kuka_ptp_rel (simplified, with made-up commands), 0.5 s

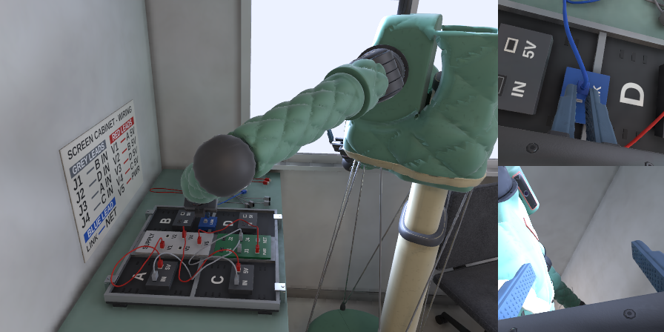R joints -45 29 -11 131 -8 76 58, 244 -188 1178, 20 47 86, 98 -15 -14, 110. L joints 61 74 -100 115 84 -26 -32, 581 351 948, 25 -53 -81, -90 -43 0, 12. Torso joints 932. Base. Camera -108 1272 1664, 44 -80 -41, -88 -48 1

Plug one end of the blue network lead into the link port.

L: PTP_REL {A1 -2.60, A2 0.19, A3 0.85, A4 -1.51, A5 10.46, A6 5.92, A7 -11.31}
L: GRIP(0.0)
SET_base({forward 0.0, left 0.1, turn_left 0.05})
